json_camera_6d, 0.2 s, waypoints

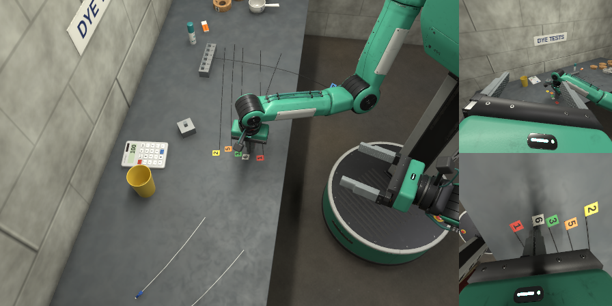R 71 -17 1284, 6 51 86, -97 -16 17, 2. L 262 24 798, -86 -37 36, 52 -57 64, 110. Camera 1963, -6 -51 -86
{"right": {"position": [0.071, -0.017, 1.284], "rotation": [-0.224, 0.845, -0.486, -0.973, -0.160, 0.169], "gripper": 0.002}, "left": {"position": [0.262, 0.024, 0.798], "rotation": [0.032, -0.732, -0.680, 0.517, -0.570, 0.638], "gripper": 0.110}}

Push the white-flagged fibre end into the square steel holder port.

{"right": {"position": [0.063, 0.024, 1.261], "rotation": [-0.199, 0.848, -0.491, -0.978, -0.142, 0.150], "gripper": 0.005}, "left": {"position": [0.262, 0.024, 0.798], "rotation": [0.032, -0.733, -0.680, 0.517, -0.570, 0.639], "gripper": 0.110}}
